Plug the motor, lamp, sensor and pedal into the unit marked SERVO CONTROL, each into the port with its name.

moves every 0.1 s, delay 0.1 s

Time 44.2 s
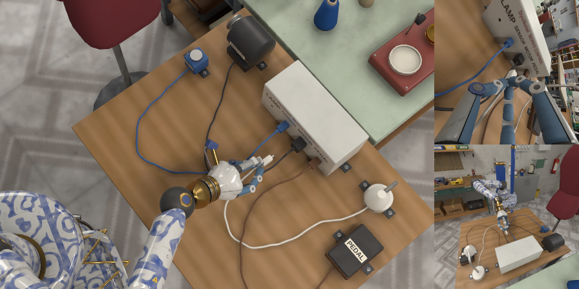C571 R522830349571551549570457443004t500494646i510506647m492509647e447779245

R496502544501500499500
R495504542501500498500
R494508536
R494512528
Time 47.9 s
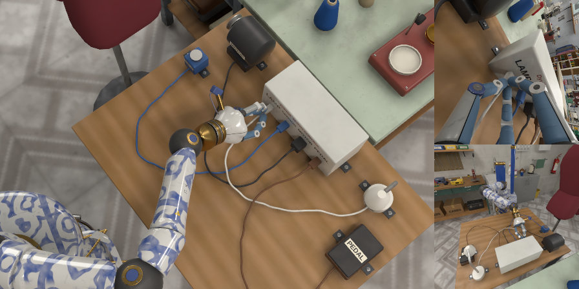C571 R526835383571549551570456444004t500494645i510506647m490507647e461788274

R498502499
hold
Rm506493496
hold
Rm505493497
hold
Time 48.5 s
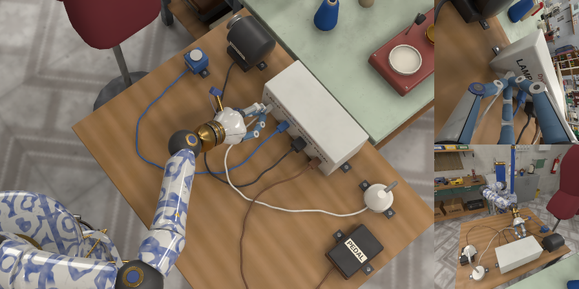C571 R525835382571548551570456444003t500494645i510506647m491507647e461788273

hold
Rt500489502i504502500m495500500
R498501499t500481501i508505499m488503499
Rt500473501i513507500m482507499
R498499499t500479499i516509500m478510498
R496492497t500488500i514508500m486508500
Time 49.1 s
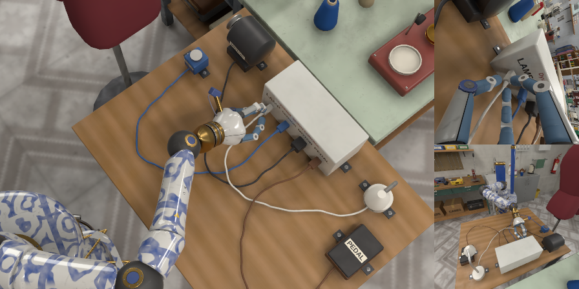C571 R525835382571548551570456444025t500477647i516509646m483509646e461789273

R494483495t500496500i509505500m494505501
R491475491
R487469489
R483464485
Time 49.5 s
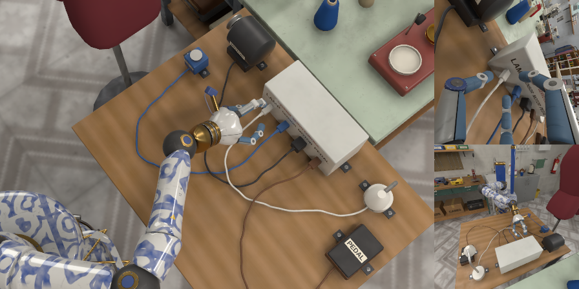C571 R523830380571548551570456444052t500465646i529517646m470517646e459783270

R480461483
R479462482m500499500
R479464483
R482469486
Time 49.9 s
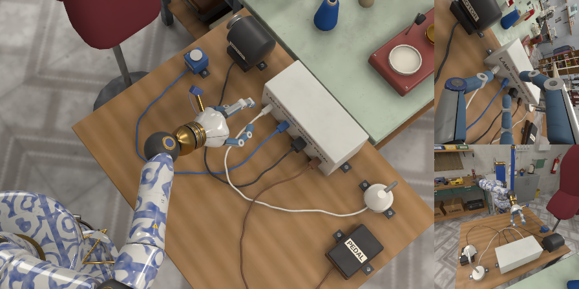C571 R513813373571548551570456444053t500465646i529517646m470517647e452771262

R486476489
R493487494
R498495498
hold
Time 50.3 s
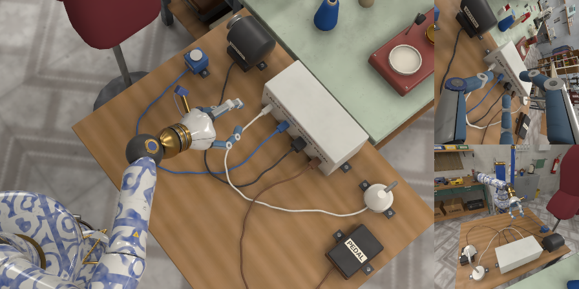C571 R507803368571549551570455444052t500465646i529517646m470517647e446763257

hold
hold
hold
hold
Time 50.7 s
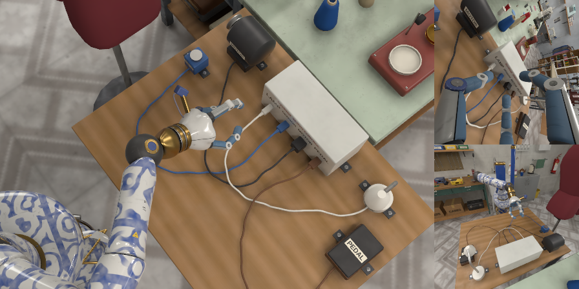C571 R507802368571549551570456444052t500465646i529517646m470517647e446763257

hold
hold
hold
hold
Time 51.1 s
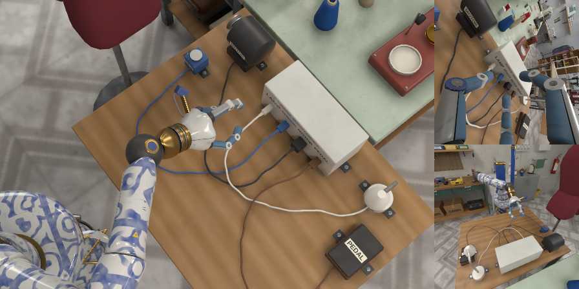C571 R507802368571549551570456444052t500465646i529517646m470517647e446763257

done
